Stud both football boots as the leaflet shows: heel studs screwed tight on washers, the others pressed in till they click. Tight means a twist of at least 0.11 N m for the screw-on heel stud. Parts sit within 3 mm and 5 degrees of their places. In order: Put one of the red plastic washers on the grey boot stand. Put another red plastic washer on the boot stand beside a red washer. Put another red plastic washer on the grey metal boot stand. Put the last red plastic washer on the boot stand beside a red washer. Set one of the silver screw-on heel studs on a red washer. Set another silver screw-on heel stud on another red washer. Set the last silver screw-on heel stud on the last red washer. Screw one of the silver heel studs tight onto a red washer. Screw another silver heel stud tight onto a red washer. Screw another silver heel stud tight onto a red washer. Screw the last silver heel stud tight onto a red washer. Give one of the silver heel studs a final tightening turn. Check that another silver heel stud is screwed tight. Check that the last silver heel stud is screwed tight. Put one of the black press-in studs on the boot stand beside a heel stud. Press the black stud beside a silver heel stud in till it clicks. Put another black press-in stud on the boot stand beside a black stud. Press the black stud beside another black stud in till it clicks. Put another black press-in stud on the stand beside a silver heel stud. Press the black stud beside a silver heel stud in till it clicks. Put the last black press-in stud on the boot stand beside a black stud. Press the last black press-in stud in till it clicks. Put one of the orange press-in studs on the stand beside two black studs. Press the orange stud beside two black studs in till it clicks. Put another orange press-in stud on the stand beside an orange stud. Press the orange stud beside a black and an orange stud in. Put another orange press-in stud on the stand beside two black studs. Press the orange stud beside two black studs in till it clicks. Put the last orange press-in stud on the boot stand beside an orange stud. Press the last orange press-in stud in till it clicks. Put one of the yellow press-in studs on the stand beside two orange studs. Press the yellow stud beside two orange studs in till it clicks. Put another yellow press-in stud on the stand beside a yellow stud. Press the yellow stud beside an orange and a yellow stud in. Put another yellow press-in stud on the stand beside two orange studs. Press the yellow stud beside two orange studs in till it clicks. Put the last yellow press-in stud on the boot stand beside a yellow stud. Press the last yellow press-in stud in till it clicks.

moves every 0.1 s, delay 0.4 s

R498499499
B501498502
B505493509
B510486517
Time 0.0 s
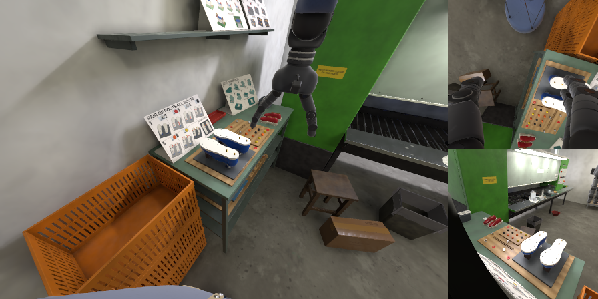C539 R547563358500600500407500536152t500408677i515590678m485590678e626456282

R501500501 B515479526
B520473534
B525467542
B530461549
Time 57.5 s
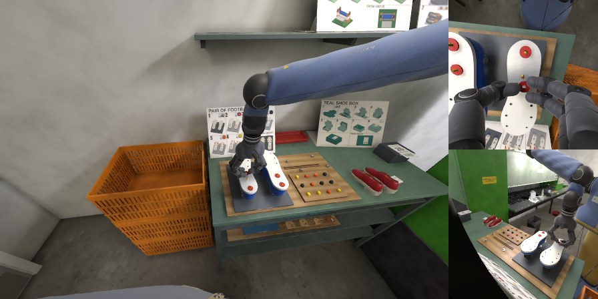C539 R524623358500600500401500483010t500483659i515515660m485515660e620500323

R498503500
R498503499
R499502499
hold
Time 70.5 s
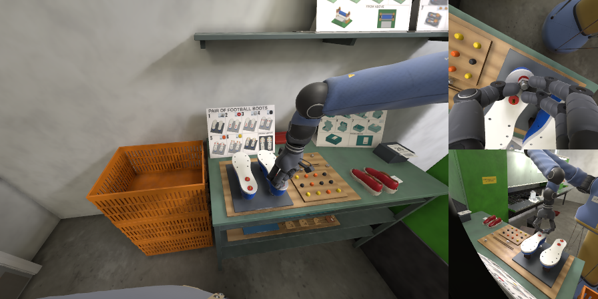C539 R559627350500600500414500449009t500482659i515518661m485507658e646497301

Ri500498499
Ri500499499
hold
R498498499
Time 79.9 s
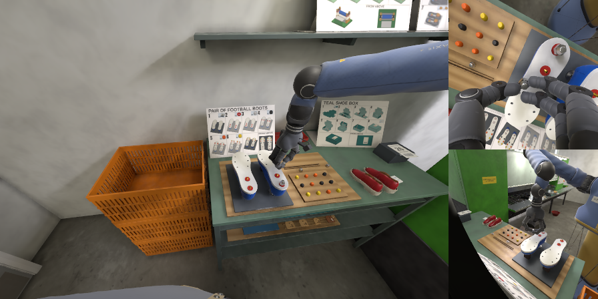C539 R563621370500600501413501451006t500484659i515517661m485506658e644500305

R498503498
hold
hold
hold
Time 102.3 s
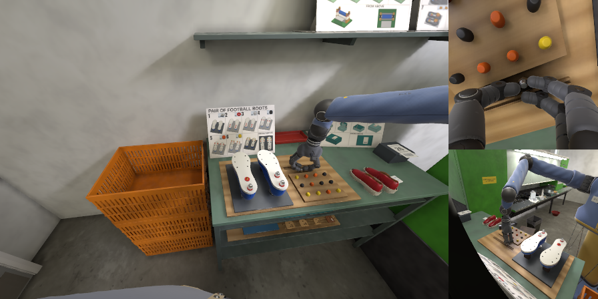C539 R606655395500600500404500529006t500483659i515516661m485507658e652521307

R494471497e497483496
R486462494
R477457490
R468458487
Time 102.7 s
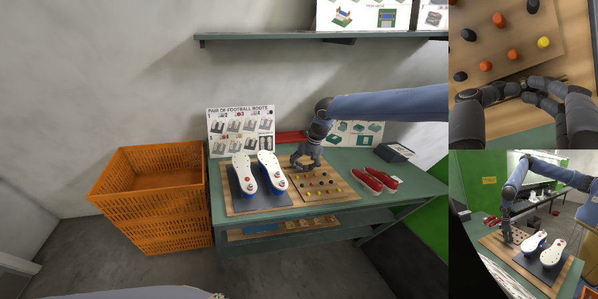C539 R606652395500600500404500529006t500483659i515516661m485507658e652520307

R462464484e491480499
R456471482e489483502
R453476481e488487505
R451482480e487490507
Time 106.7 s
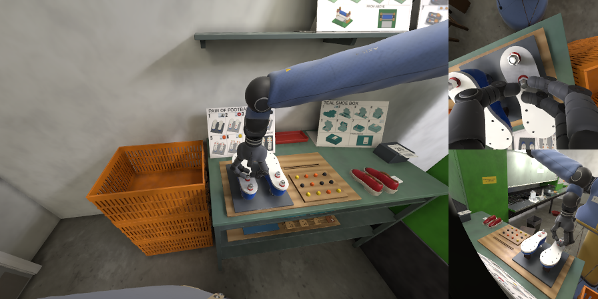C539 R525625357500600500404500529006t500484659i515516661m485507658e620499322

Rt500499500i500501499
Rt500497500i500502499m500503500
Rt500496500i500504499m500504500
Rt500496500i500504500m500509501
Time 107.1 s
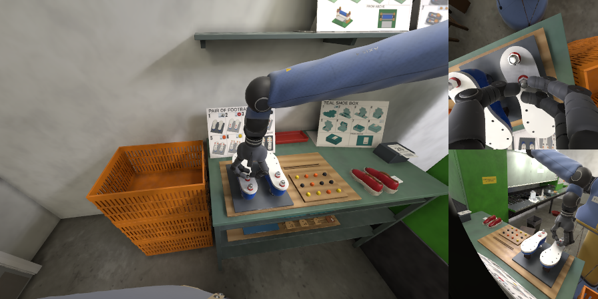C539 R525625357500600500404500529005t500484659i515516661m485506658e620499322

Rt500498500i500501500m500509501
Rm500508502
hold
hold
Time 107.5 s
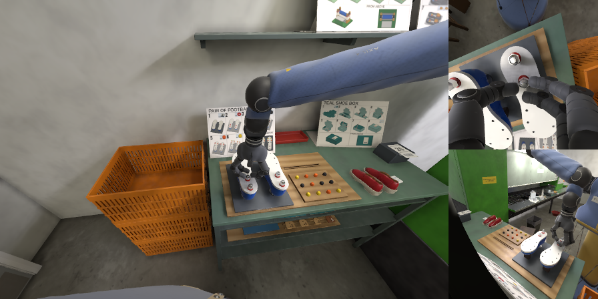C539 R525625357500600500404500529011t500481659i515519660m485509658e620499322

hold
Rm500501500
hold
R499496499
R499492499
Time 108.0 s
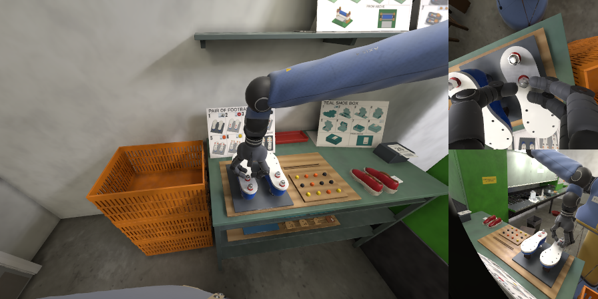C539 R525625357500600500404500529017t500479659i515519660m485518660e620499322

R498485500
R498479500
R499476499
R499477499
R498484500
R498492500e499494497
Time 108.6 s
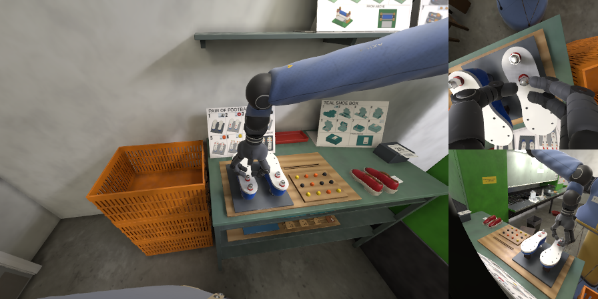C539 R525621357500600500404500529017t500479659i515519660m485519660e621497321

hold
R499498499
hold
hold
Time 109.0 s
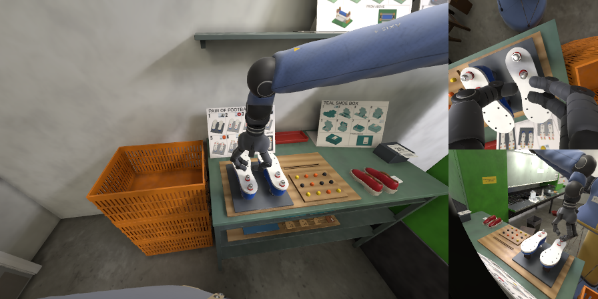C539 R525613357500600500404500529017t500479659i515519660m485519660e621492319

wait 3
R498500500
hold
hold
R499499499
hold
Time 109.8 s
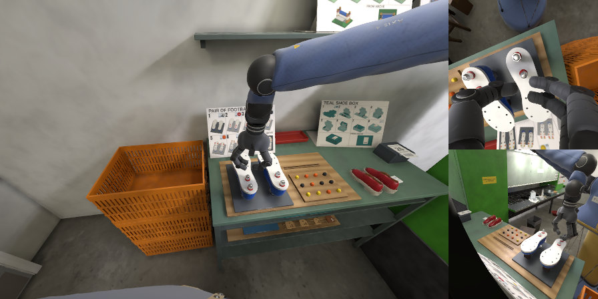C539 R525612357500600500404500529017t500479659i515519660m485519660e621491318

Rt500498503i500503503m500503503
Rt500483513i500517513m500518513
Rt500459520i500543520m500544520
Rt500441516i500559516m500559516
Rt500448506i500553505m500553505
Rt500467498
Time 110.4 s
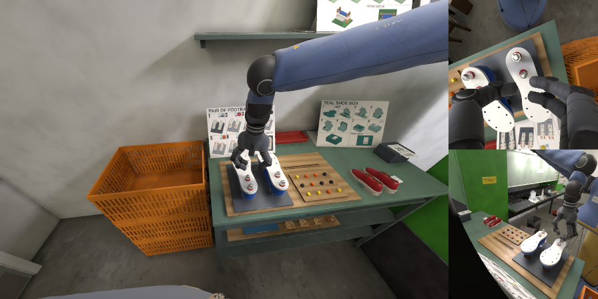C539 R525612357500600500404500529020t500478660i515521662m485520662e621491318

Rt500485497i500515497m500514497
Rt500494498i500506498
hold
R499499499500491500500t500508500i500492500m500492500
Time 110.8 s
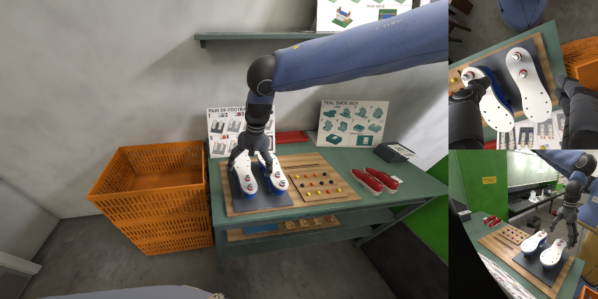C539 R525612357500600500404500529141t500418679i515581681m485582680e621491318

R499499499500473500500t500511500i500488500m500488500
R498499499500460500500t500511500i500489500m500489500e497493497
R498500498500456500500t500509499i500490499m500490499
R498500497501455500500t500507499i500489499m500490499
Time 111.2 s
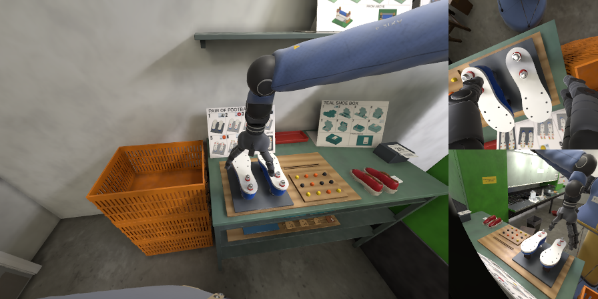C539 R525612357500600500404500528152t500409677i515590678m485590678e621491318

R498500498501455500500t500506500i500489500m500489500e496491497
R498500498500456500500t500506500i500488500m500488500
R498500498500456500500t500507500i500487500m500488500
R498501499500456500500t500507500i500488500m500488500e495492497
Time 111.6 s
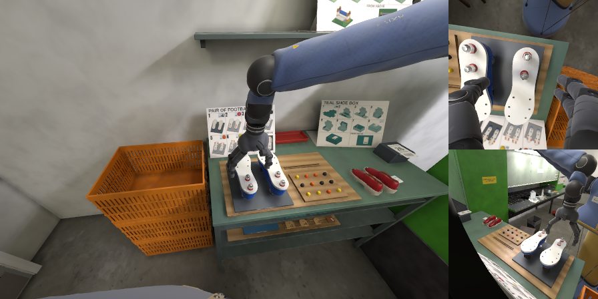C539 R525612356500600500404500471130t500423677i515575678m485575678e620488317

R498501500500456500500t500508500i500488500m500488500
R497500500500456500500t500508500i500488500m500488500
R498501499500456500500t500509500i500488500m500488500e494492498
R498501499500456500500t500509500i500488500m500488500
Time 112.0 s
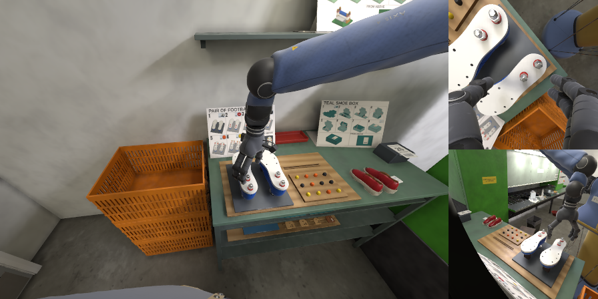C539 R525613356500600500443500418107t500431677i515560678m485561678e618485316

R497501499501455500500t500510500i500488500m500488500
R498502499501455500500t500510500i500488500m500488500e494492497
R498501499500456500500t500511500i500488500m500488500
R498501499500456500500t500511500i500488500m500488500
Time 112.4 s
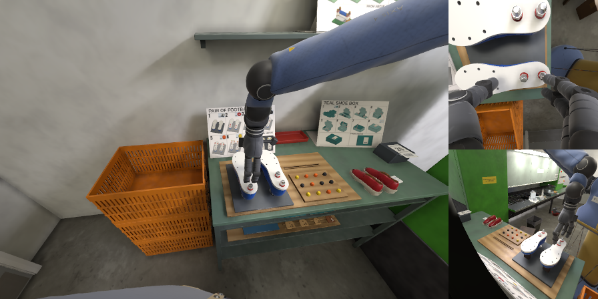C539 R525614356500600499505499400084t500440677i515547678m485547678e614480315

R498501499500456500500t500512500i500488500m500488500e494493497
R498501499500456500500t500512500i500490500m500489500
R498501498500456500500t500513500i500495500m500495500e493491497
R499501498500455500500t500513500i500496500m500496500
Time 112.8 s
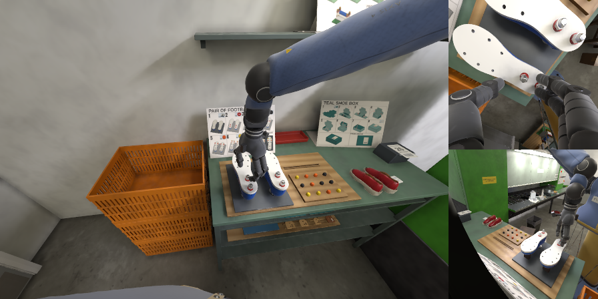C539 R524615356500600500566500425058t500452677i515533678m485533678e611476313

R499501498500455500500t500513500
R499501499500456500500t500502499i500496499m500496499e493492496
R499500499500456500500t500503500i500499500m500499500
R499500498500456500500t500503500
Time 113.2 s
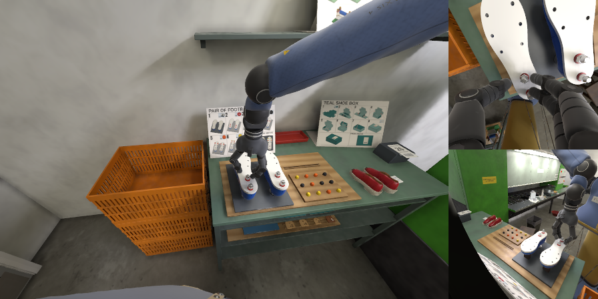C539 R524616355500600500598500481033t500467677i515522678m485522678e608472312

R499500498500455500500t500504500e492491496
R499499499500456500500
R499499499500457500500
R499499499500466500500e495494497
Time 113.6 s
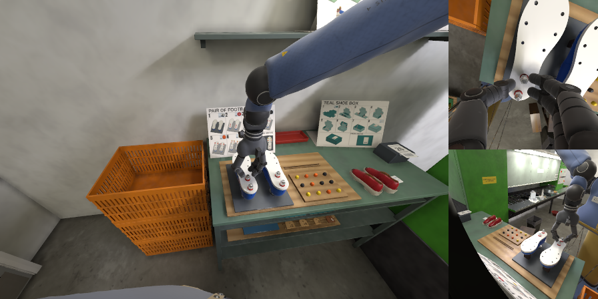C539 R524617355500600500589500546023t500474677i515520678m485520678e604468310

R500499500500483500500
R499499500500495500500
hold
hold
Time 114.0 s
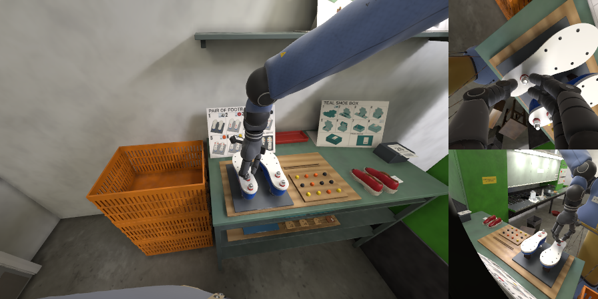C539 R524617355500600500544500590020t500478677i515520678m485520678e600464309

R498507499
R498515500t500504500i500497500m500497500
R498514500t500503499i500498499m500497499
R499508500t500503500i500497500m500497500
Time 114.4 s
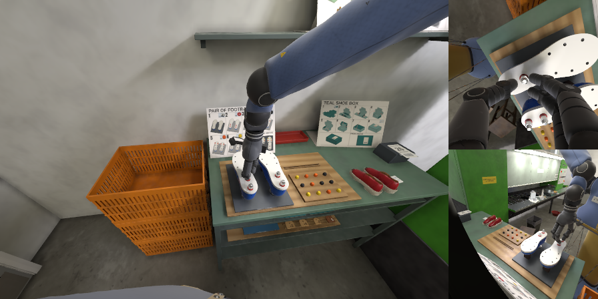C539 R525617355500600500536500593020t500478677i515520678m485520678e599463308

R499503499t500505500i500495500m500495500
R499500499500502500500
R499499499500508500500t500499500i500495500m500495500e502502501
R498500500500516500500t500499500i500495500m500500499
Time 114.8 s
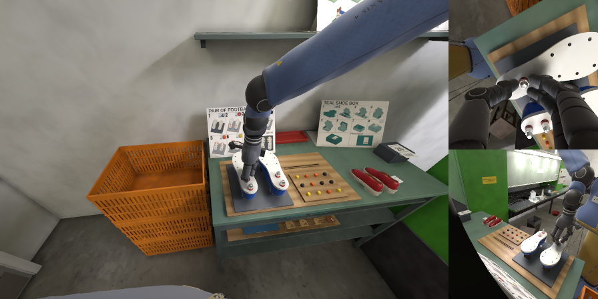C539 R524622355500600500536500593015t500480676i515518678m485518678e599466311

R498500500500530500500t500502499i500499500m500498499
R498499500500543500500t500508498i500497499m500495498e511512505
R498499500500548500500t500512496i500495497m500491497
R498499500500549500500t500514494i500492496m500490496
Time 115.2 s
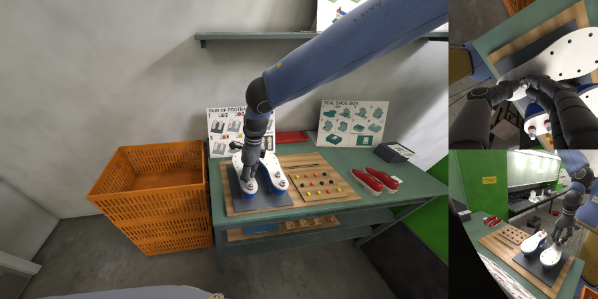C539 R524623355500600500543500590010t500482677i515514678m485515679e599467312

R498499501500549499500t500512495e510512506
R499499501500549499500t500512495i500492497m500491497
R499498500501549499500e509511505
R499499500501549500500
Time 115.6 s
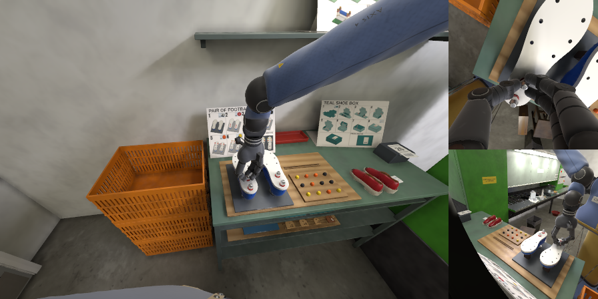C539 R524623355499600500588501548006t500485676i515512678m485513678e603471313

R499499500500549500500e510513505
R500499500500549500500
R499499500500549500500e509513504
R499499499500549500500
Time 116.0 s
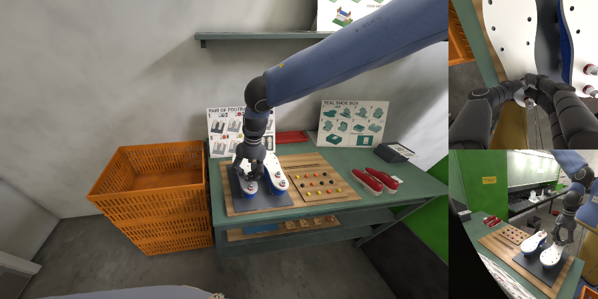C539 R524623356500600500597500477004t500485676i515511677m485513678e607476315

R499499499500549500500
R499499499500549499500e509511504
R499499499500550499500
R499499499500550500500e509512503
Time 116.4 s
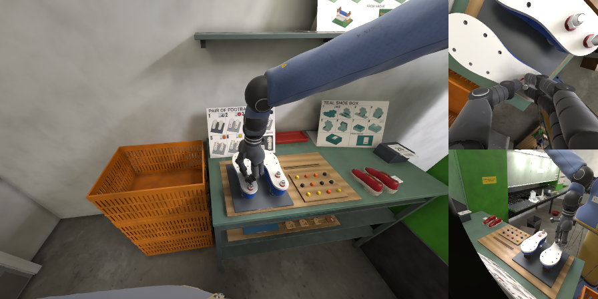C539 R524623356500600500557500418004t500485676i515511677m485513678e611481317

R499499498500549500500
R499499498500549500500
R499499499500549500500e507512503
R498499498500549500500
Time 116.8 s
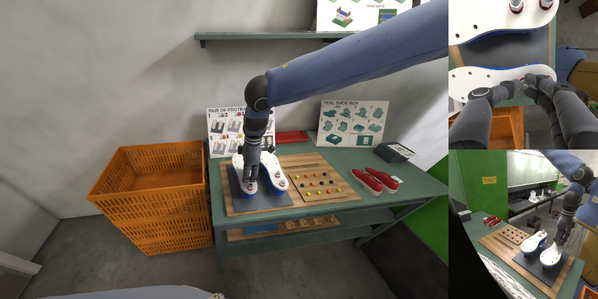C539 R525623356500600500488500401004t500485676i515511677m485512678e614486319

R498499498500549499500
R498499499500549500500e506512503
R498499499500549500500
R498499498500549500500
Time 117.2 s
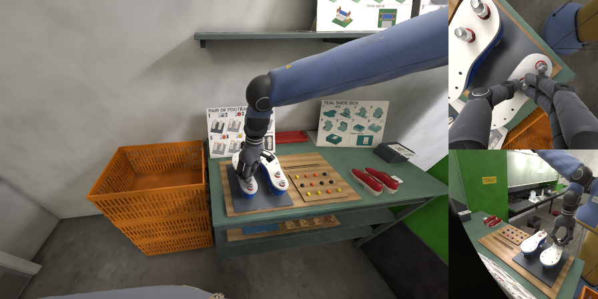C539 R525623356500600500425500434004t500485676i515511677m485512678e618491320

R498499499500549500500e505512503
R498499499500549500500
R497499499500549500500
R497499499500549500500e504511503
